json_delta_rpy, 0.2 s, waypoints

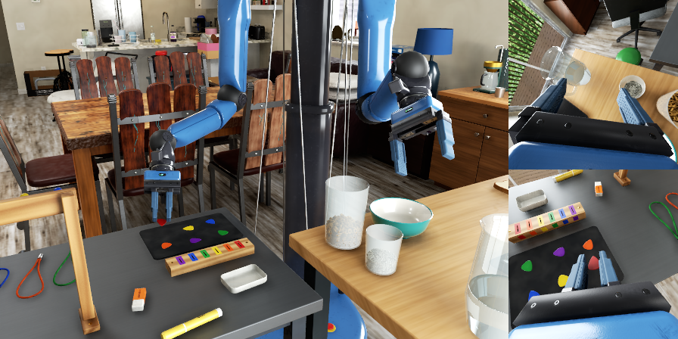R 542 -257 56, 69 30 -66, 48 -87 10, 24. L 566 355 278, 68 18 -71, -37 -75 -55, 94. Camera 1447 283 572, -89 -28 -35, -30 95 -1

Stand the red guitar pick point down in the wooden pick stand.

{"right": {"position": {"x": 2.7, "y": 28.5, "z": 14.8}, "rotation": {"roll": -7.1, "pitch": 2.6, "yaw": 13.2}, "grip": 0.25}, "left": {"position": {"x": 0.3, "y": 0.0, "z": -0.3}}}
